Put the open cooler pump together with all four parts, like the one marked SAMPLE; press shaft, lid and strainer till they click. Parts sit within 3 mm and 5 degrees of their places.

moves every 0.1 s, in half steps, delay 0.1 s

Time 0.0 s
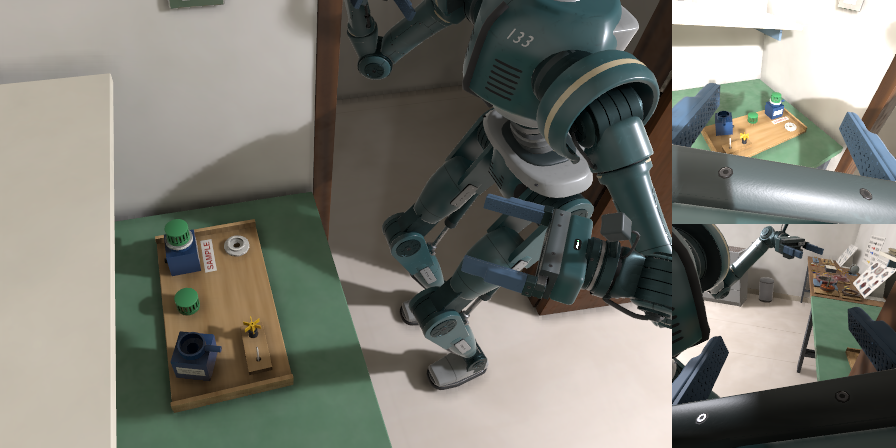C549 R532632499534506406413465466110e537699562 L553633370409507540540507591110e646684379

hold
B501502497
B503507488
B505515476
B507522464
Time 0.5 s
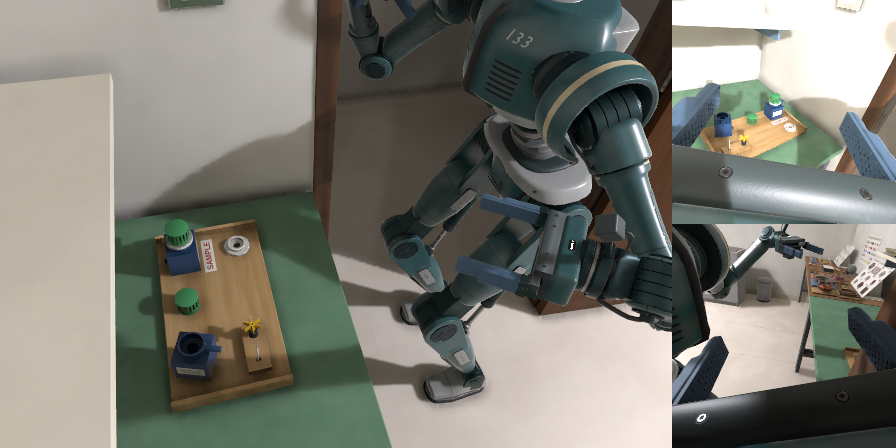C549 R533632499531506405412465468110e538699562 L550633369409507542542508590110e644684377

B510527456
B512530450
B513532446
B512533445
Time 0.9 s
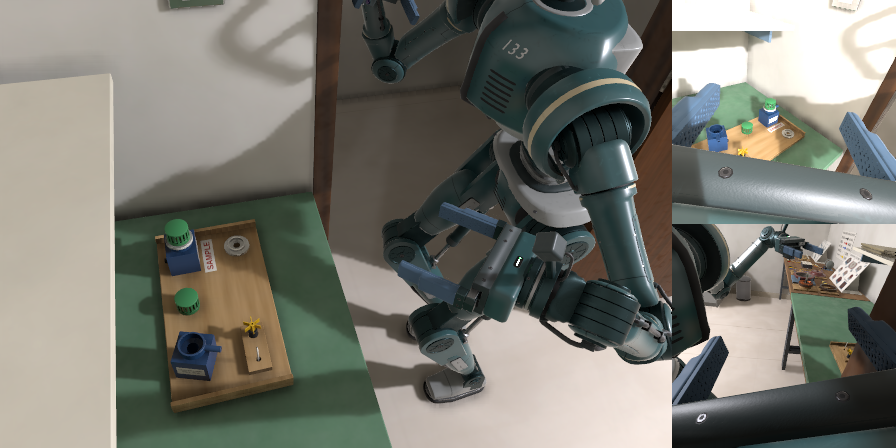C549 R533632497518506402408465481110e547699559 L533633366416507554554507584110e629684363

B512531448
B511528453
B509523462
B506517472
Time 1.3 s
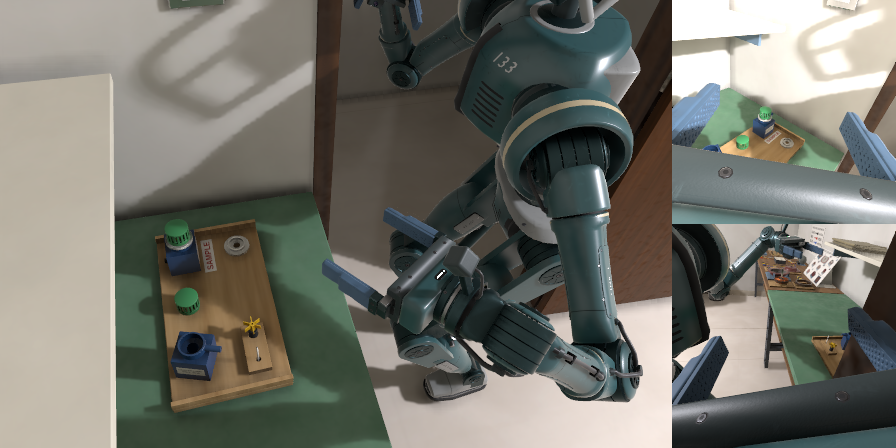C549 R533632494503507400406465495110e556699554 L513633365425507566566507575110e607684347

B503510483
hold
hold
hold
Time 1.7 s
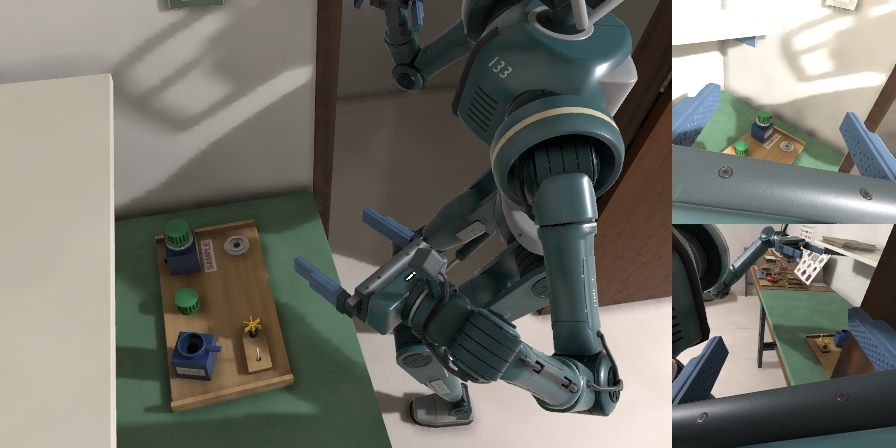C549 R533632494499507400406465499110e560699551 L508633365428507569569507572110e598684342

hold
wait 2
L500500502498500502500
L498502502495500503500
L495506503491500504500
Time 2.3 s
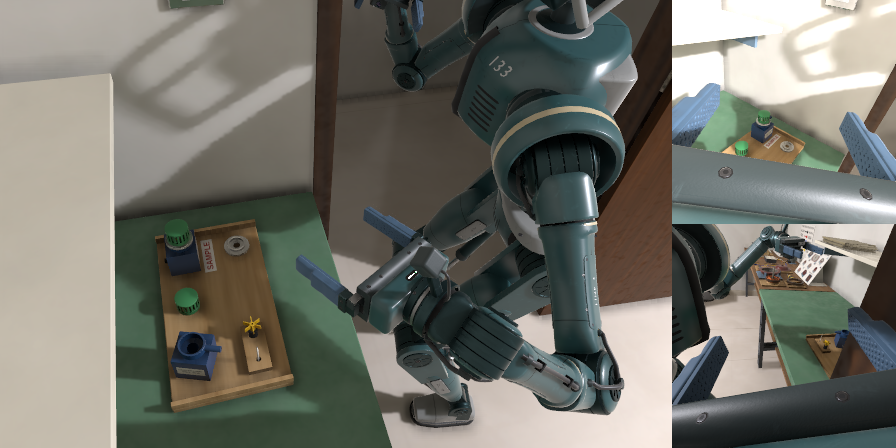C549 R534632494499507400406465498110e560699552 L508633365428507569569508572110e599684342

L493508505484502507500
L490510508480502511500
L488512510477502512500
L486514510473504513500
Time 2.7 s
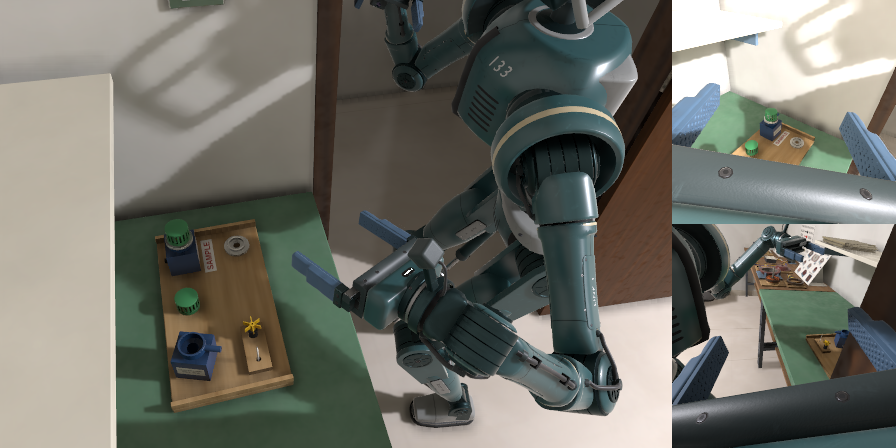C549 R534632494499507400406465498110e560699552 L507634366428509569569517570110e598683342

L484516511467506516500e496488491
L483518513462506520500e496488491
L483522515460506521500e495490493
L481522513457508525500e491490492
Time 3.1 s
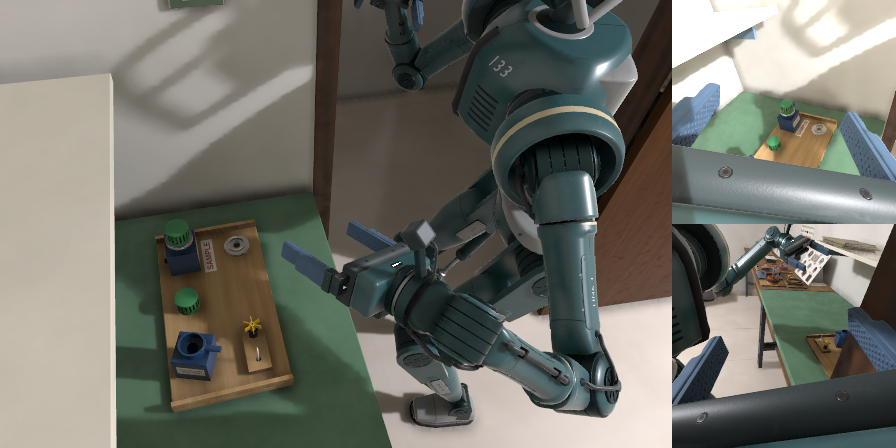C549 R533632494499507400406465498110e560699552 L504638369428516568568540562110e596681341

L481524515453510526500
L481528515446512527500
L479530515444516529500
L479532515442518530500
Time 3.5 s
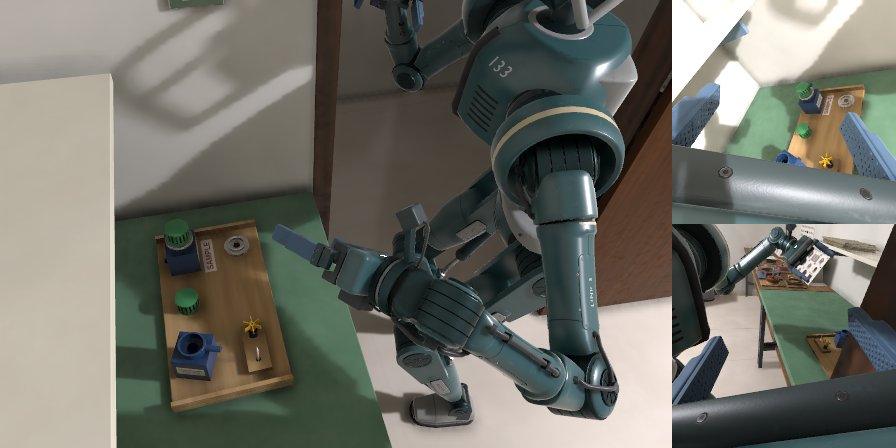C549 R534632494499506400406465498110e560699552 L499643372429527565559573535110e594679339

L479532515439520532500
L481532515435522533500
L481534513433526533500
L484536511429530532500
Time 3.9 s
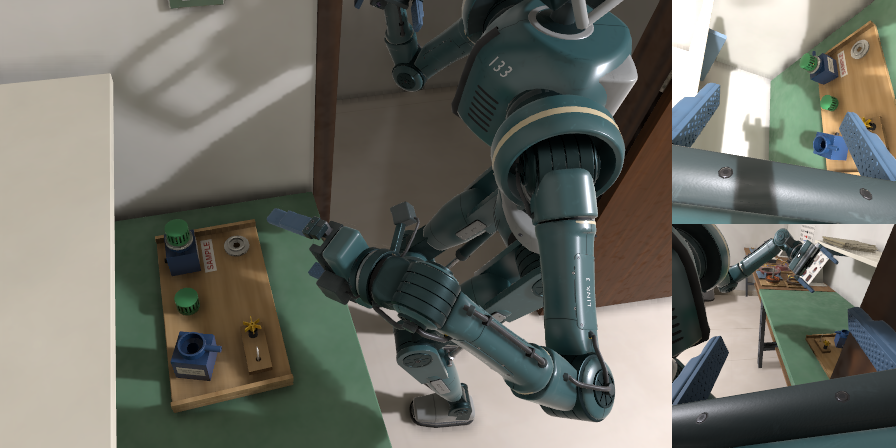C549 R534632494499507400406465498110e560699552 L495650375430539560541590489110e591676337

L484536509429532534500
L484536507429536534500
L484536507425538533500
L487536506423540531500e488478490
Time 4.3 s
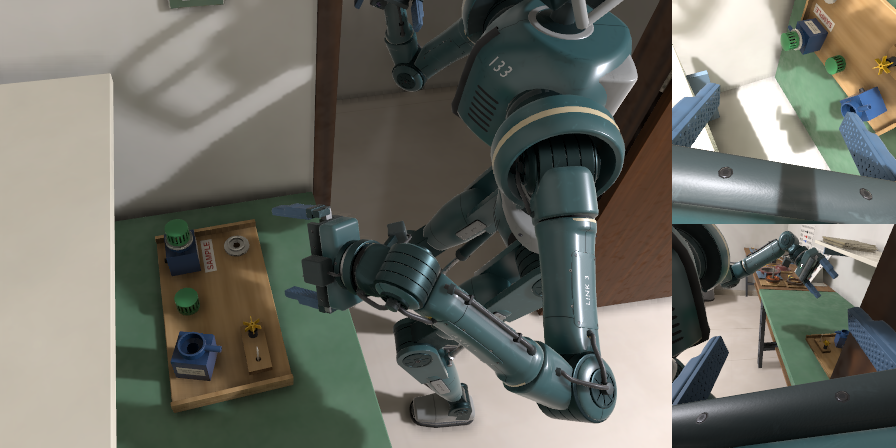C549 R534632494499507400406465498110e560699552 L491658377432552552511577437110e589672335

L487534504423544531500e487482492
L488534500426546529500e487480494
L490534498424548527500e489478492
L492532497424550525500e491480492
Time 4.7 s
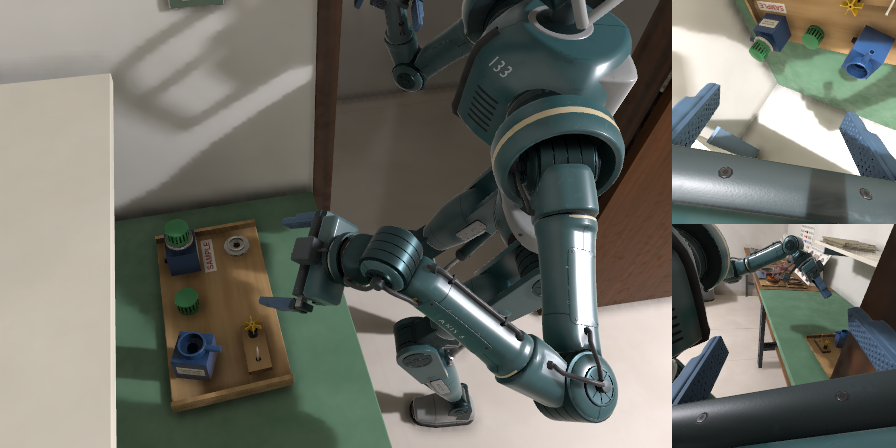C549 R533632494499507400406465498110e560699552 L488666378433563540472529408110e587668333

L493530495425552523500e491478492
L493528493425554521500e491476492
L494526491425554519500e493478493
L496526489428554517500e493478495
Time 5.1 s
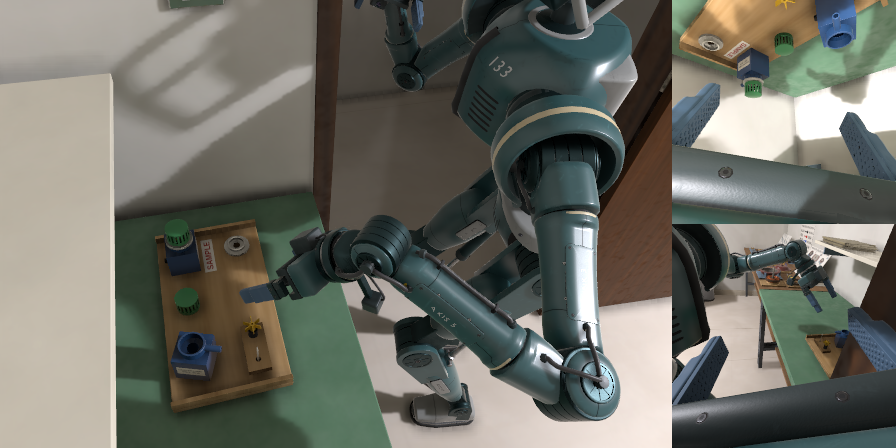C549 R534632494499507400406465498110e560699552 L486672377434571527439472426110e585663331

L496524489428554514500e491476494
L496522487431552512500e495482495
L496518487433552510500e495480495
L498520487436552507500e495480495
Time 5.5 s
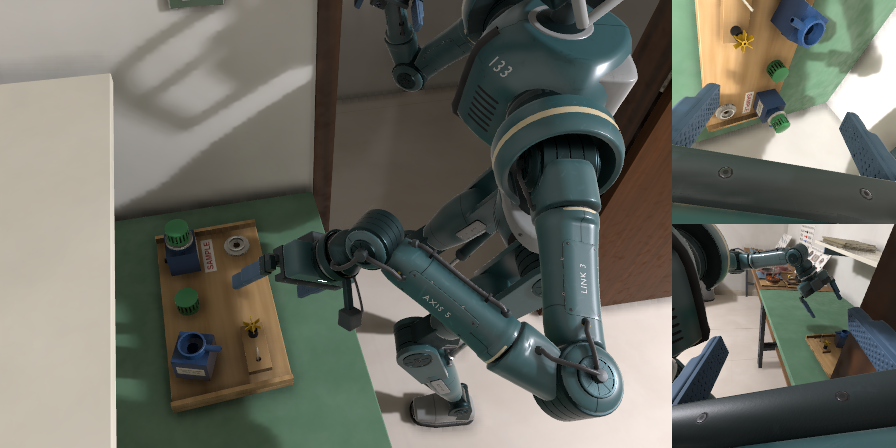C549 R533632494499507400406465498110e560699552 L485677375434574514425437479110e583658330

L499516486438550505500e497480495
L501516486440546504500e499482496
L501514486443544502500e496484497
L500512488447542501500e499484496
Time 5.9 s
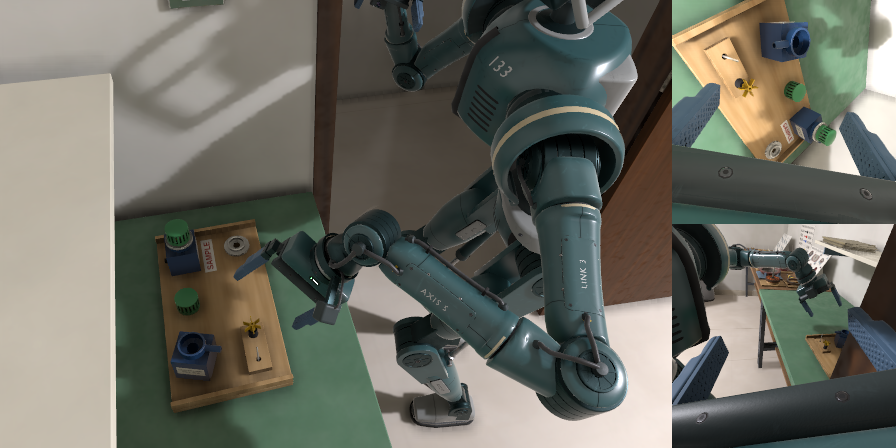C549 R534632494499507400406465498110e560699552 L485681372434575502431438537110e582654329

L500510488449540501500e498486498
L502508488453538500500e500488498
L502506488456534498500e498484498
L502508490460532497500e498484498
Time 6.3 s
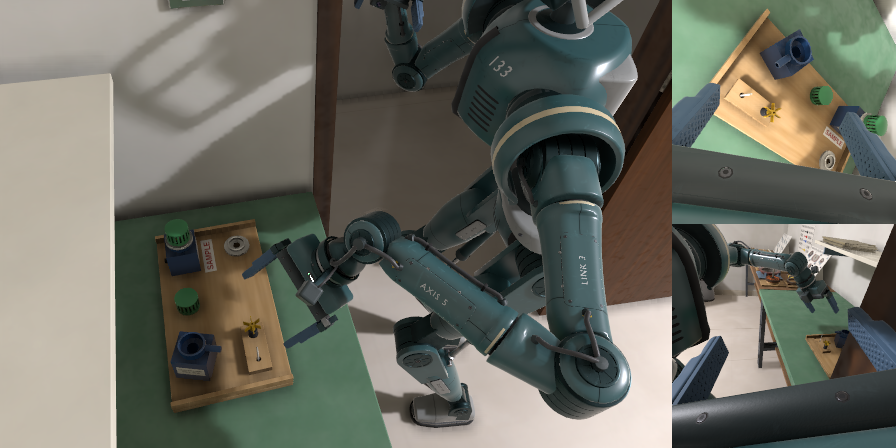C549 R534632494499506400406465498110e560699552 L485683369433574493448460575110e582651329

L500506490464528498500e500490498
L500504490470524497500e500492498
L501504492474520497500e500490498
L501504494478518498500e502494498
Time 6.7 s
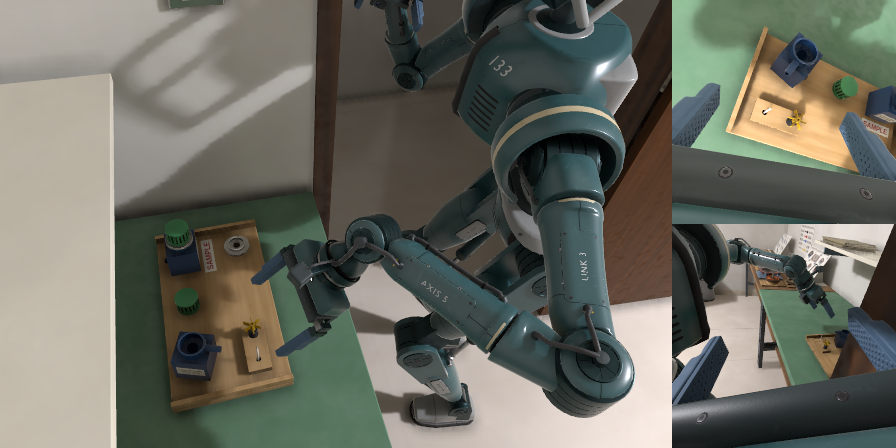C549 R534632494499507400406465498110e560699552 L485685367433573488464482591110e582648328

L501502496482514497500
L501502496486510498500
L500502498492506499500
L500500500496504499500
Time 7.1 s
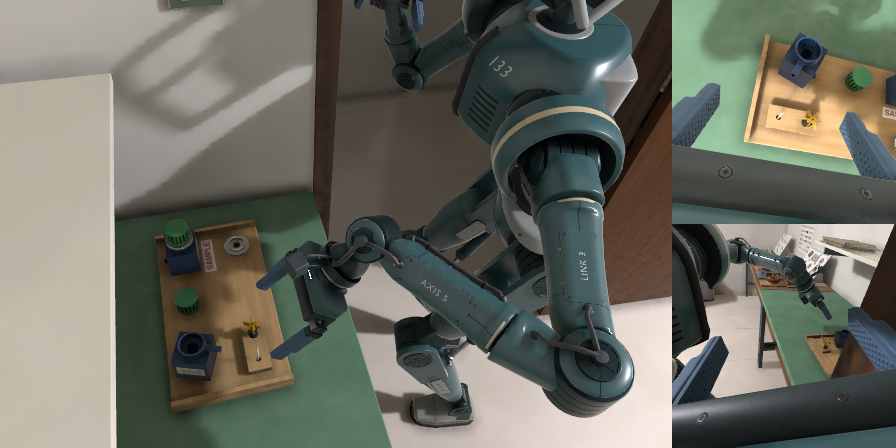C549 R534632494499507400406465498110e560699552 L485685366433572484475498597110e582648328

hold
hold
L492514497500500500489
L481532494500500502468
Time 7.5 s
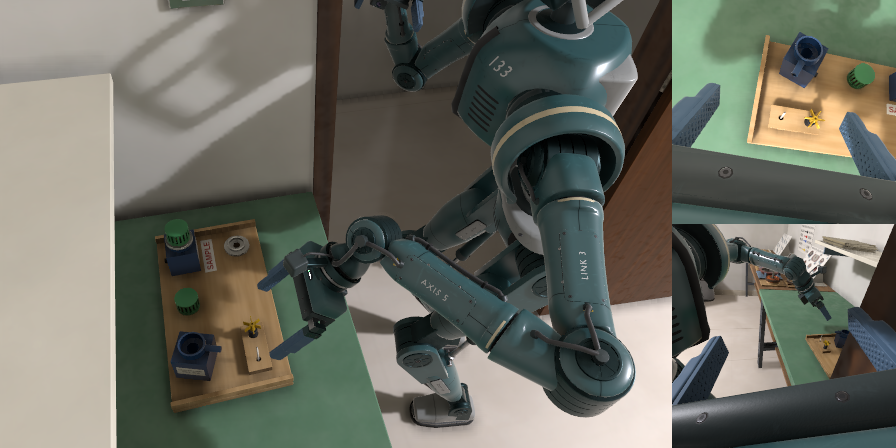C549 R534632494499507400406465498110e560699552 L485685366433572484477500597110e581648328

L469552492
L463560493502500500474
L470550495
L482532497
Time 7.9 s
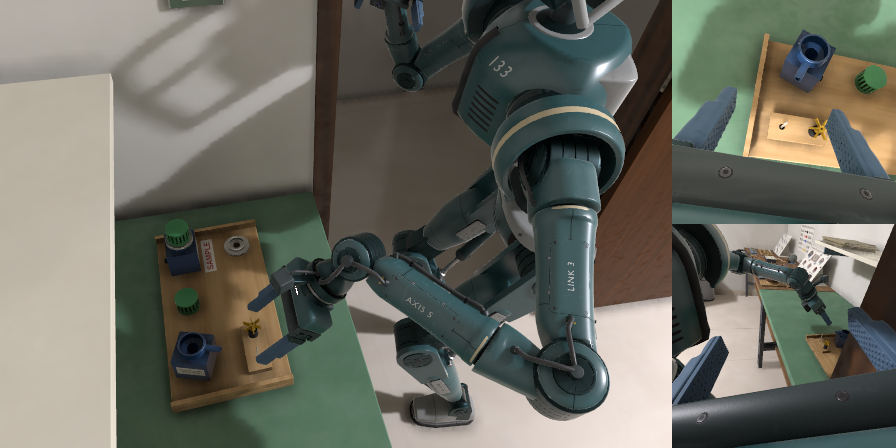C549 R534632494499507400406465498110e560699552 L479695364432572484477500597078e579660331

L492514499
hold
hold
hold
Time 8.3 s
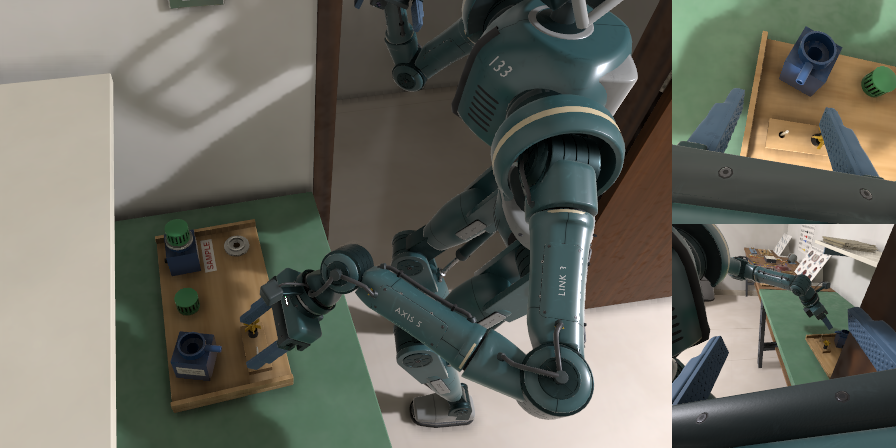C549 R534632494499507400406465498110e560699552 L477699364432572485477499597070e578664333

hold
L501512508498500500460
L503526515498500502460
L503538519500500502460
L505546517500500500465
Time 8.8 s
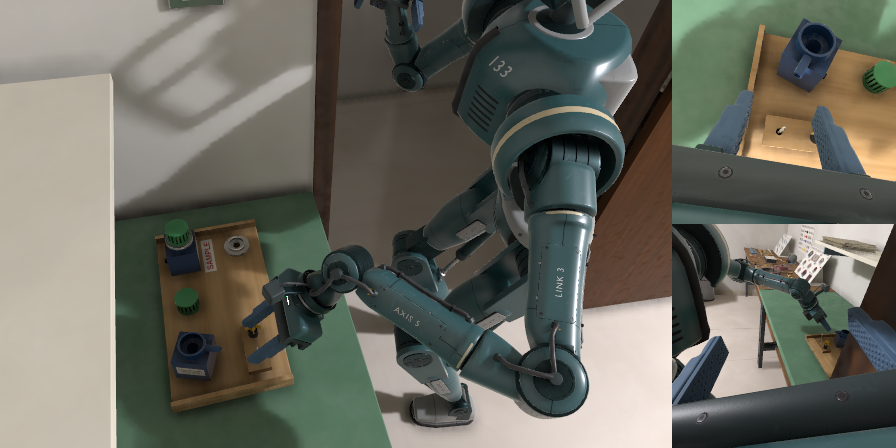C549 R533632494499507400406465498110e560699552 L477703366432571484477500597050e578666333

L502540511
L502528502
L500514500
L500506500
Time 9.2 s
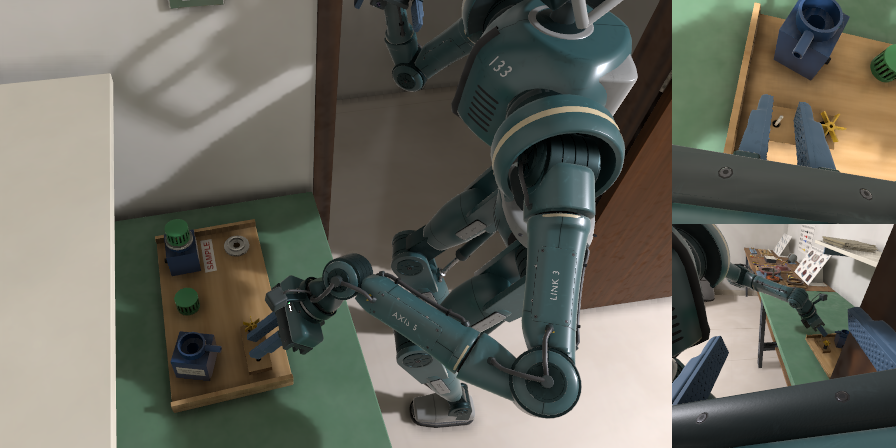C549 R534632494499507400406465498110e560699552 L478710367432571484477500597020e578671335

L500502500
L500500500498500500480
hold
L500500500
